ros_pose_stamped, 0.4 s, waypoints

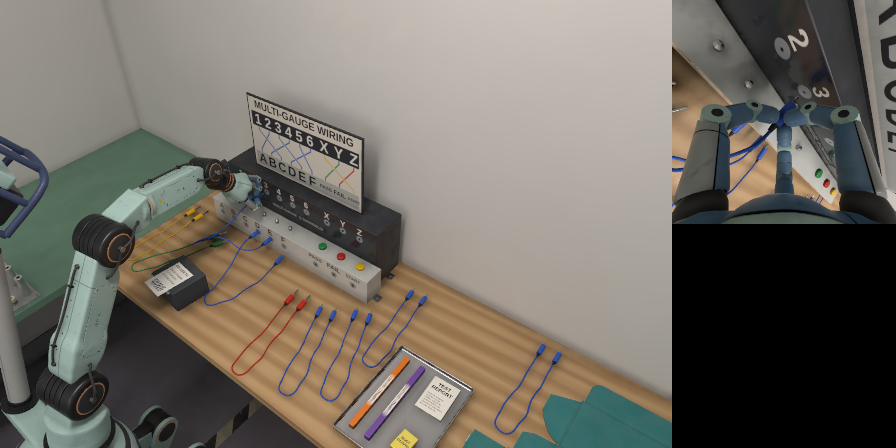R 695 87 158, 65 0 -76, 38 -87 32, 9, tips 0 -15 133, 8 4 131, -12 7 132. Base. Camera -168 -976 1186, 58 50 -65, 64 -77 -3
pose: {position: {x: 0.6955, y: 0.0869, z: 0.1582}, orientation: {x: 0.906, y: 0.244, z: 0.335, w: 0.088}}
gripper: {position: 0.0089}
thumb: {thumb_x: 0.0000, thumb_y: -0.0146, thumb_z: 0.1327}
index: {index_x: 0.0077, index_y: 0.0045, index_z: 0.1310}
middle: {middle_x: -0.0118, middle_y: 0.0072, middle_z: 0.1322}
base: {forward: 0.0000, left: 0.0000, turn_left: 0.000}

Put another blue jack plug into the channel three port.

pose: {position: {x: 0.7080, y: 0.0843, z: 0.1582}, orientation: {x: 0.906, y: 0.245, z: 0.335, w: 0.088}}
gripper: {position: 0.0000}
thumb: {thumb_x: 0.0000, thumb_y: -0.0060, thumb_z: 0.1261}
index: {index_x: 0.0066, index_y: 0.0034, index_z: 0.1300}
middle: {middle_x: -0.0053, middle_y: -0.0026, middle_z: 0.1243}
base: {forward: -0.0002, left: 0.0001, turn_left: 0.000}
